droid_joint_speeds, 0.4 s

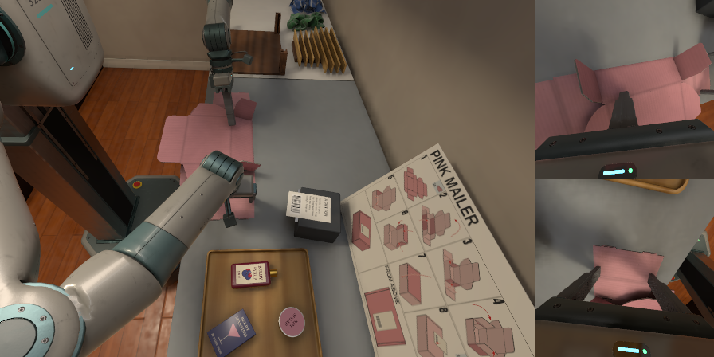R joints 72 60 -99 122 79 -57 150, 460 -225 18, -1 34 -94, -100 -2 0, 111. L joints 68 41 -92 129 59 -68 90, 459 73 42, 13 -34 -93, -3 -94 34, 0. Torso joints 724. Base. Camera 512 -610 660, 8 58 -81, 100 -5 6

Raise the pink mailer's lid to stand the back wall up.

[0.00, 0.00, 0.00, 0.01, -0.01, 0.00, 0.01, 0.13, 0.10, 0.28, 0.26, -0.38, 1.13, 0.42, -0.85, 1.00, 0.001, 0.000, -0.001, -0.002]
